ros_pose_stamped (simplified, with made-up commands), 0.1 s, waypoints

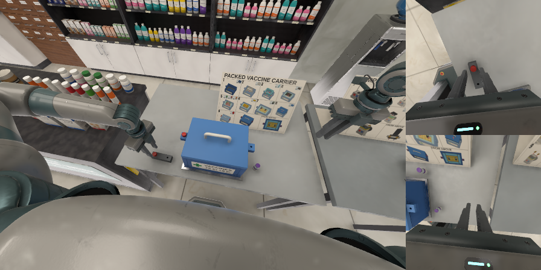R 498 -419 225, 0 0 -100, -6 -100 0, 18. L 367 315 79, 0 0 -100, 98 -18 0, 38. Base. Camera 122 11 692, 52 10 -85, 18 -98 0
right_pose: {position: {x: 0.4978, y: -0.4194, z: 0.2253}, orientation: {x: -1.000, y: 0.031, z: 0.001, w: 0.001}}
right_gripper: {position: 0.0181}
left_pose: {position: {x: 0.3665, y: 0.3145, z: 0.0794}, orientation: {x: 0.768, y: 0.640, z: 0.000, w: 0.001}}
left_gripper: {position: 0.0382}
base: {forward: 0.0000, left: 0.0000, turn_left: 0.000}

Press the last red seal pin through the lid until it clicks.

right_pose: {position: {x: 0.4984, y: -0.4187, z: 0.2253}, orientation: {x: -1.000, y: 0.028, z: -0.002, w: 0.002}}
left_pose: {position: {x: 0.3672, y: 0.3131, z: 0.0477}, orientation: {x: 0.770, y: 0.638, z: 0.000, w: 0.000}}
